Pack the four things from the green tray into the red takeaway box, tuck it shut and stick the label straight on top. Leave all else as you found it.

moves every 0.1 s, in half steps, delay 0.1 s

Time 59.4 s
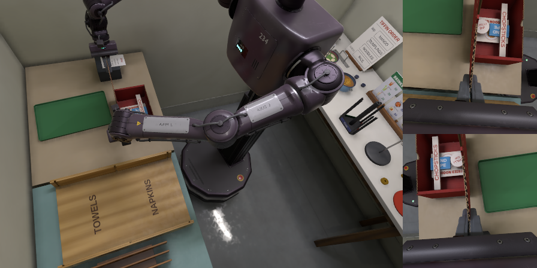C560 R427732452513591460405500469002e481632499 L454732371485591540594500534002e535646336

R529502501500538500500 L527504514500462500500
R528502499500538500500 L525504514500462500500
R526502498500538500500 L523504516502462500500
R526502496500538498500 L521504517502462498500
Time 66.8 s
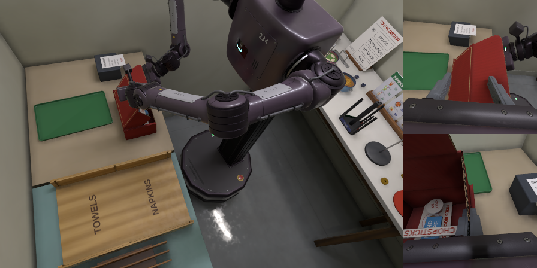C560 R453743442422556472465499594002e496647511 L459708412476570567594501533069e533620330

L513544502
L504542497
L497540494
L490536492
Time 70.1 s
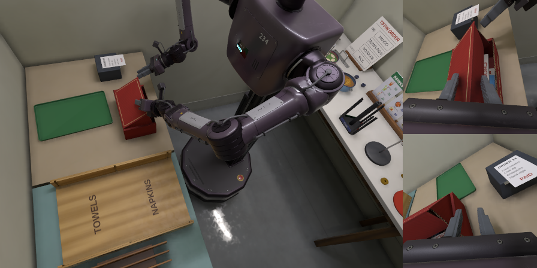C560 R457740459416548474492537593028e500646516 L466735414441560554580553528041e538644327

R479504532469520499500 L510524500493500519500
R479502532469520499504 L508510499500500498514
R477502532472520501500 L508500499505500481500e503496491
R477502532472520501500 L508496499509500472512e509498484
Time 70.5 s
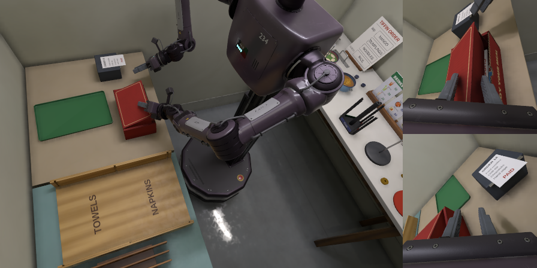C560 R452742466413543476506558581032e501647516 L469740415434555552573563525050e539650330

R479502532471520499500 L510494500511500468500e508498486
R480500534471522499503 L513494502511500468508e501492494
R480500536471522499500 L511492502511500468500e496488499
R480502536471520499500 L511492502511500468500e492488503
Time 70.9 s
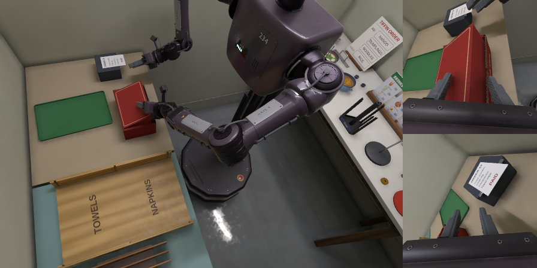C560 R446743474410538482519574564035e501648515 L470740416448564557585543530070e541649326

R484502535471520499500 L510498500511500472500e491492508
R490500536471520499503 L511508502508500476500e494502511
R498500537471520499500 L511514502506500477500
R503500540471520499500 L511514502508500478500
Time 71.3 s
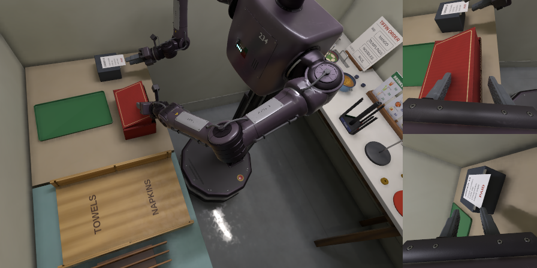C560 R442743482408536487528586542038e502649516 L471739416463569562592521532070e540647327

R505500542469522499500 L508516501507500483500
R507502541469522499500 L506518499504500485500
R507500529480514499500 L504520501504500487500
R504498511492506501503 L504520501504500489497
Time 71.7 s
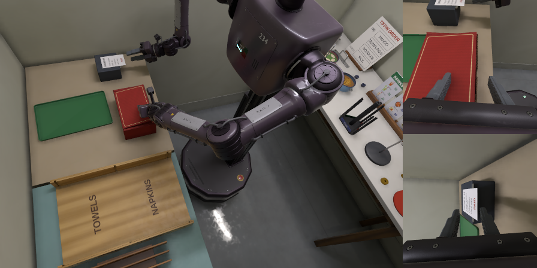C560 R442744491406535494534593516038e503649517 L473743416473571565594506533070e539649330

L502500500503500493500
L499472496500498498500
R504498499 L487460482500490500477
L470466465500482500460
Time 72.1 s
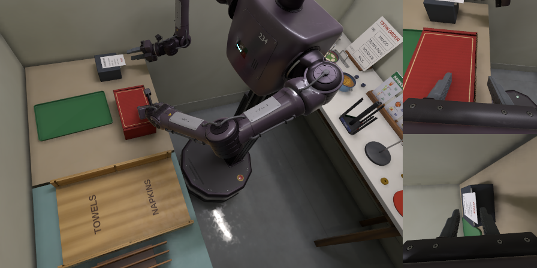C560 R442744493406534495533594511040e504650517 L473743416476571566594500534067e539649331

L458474455500476500470
L452478447500470500461
L450480446500468500500
L452482445500470502500
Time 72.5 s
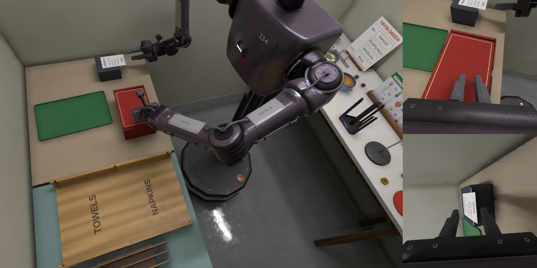C560 R443744493406534495533594511041e504650517 L464737407465571561586500550010e540647326

L465484459500478502500
hold
hold
hold
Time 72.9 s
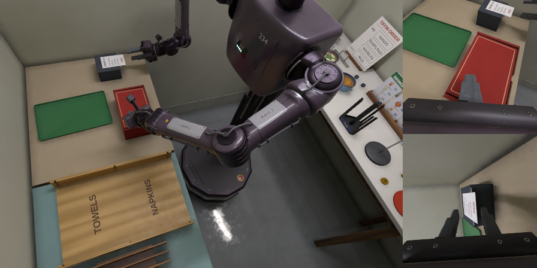C560 R442744493406534495533594512041e504650517 L456734398455571555577500563000e542647323

hold
L504498499
L506498499
hold
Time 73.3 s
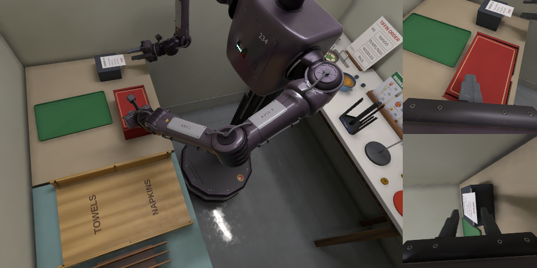C560 R443744493406534495533594512041e504650517 L456734399455571555577500563000e542647323

hold
R498502498500500502489
R479518494496500511500e493542471
R461534486494500521485
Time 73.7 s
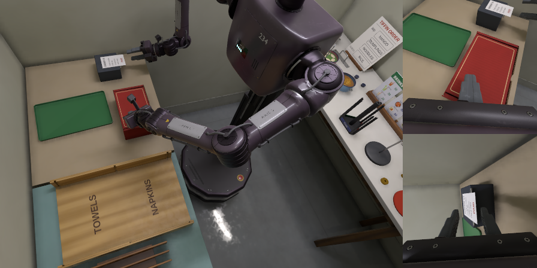C560 R441745493406533496532594511041e504650516 L456734399455571555577500563000e542647323

R456524481495500517500 L502498500
R467508485499500504474
R480498491500500500500
R491496497
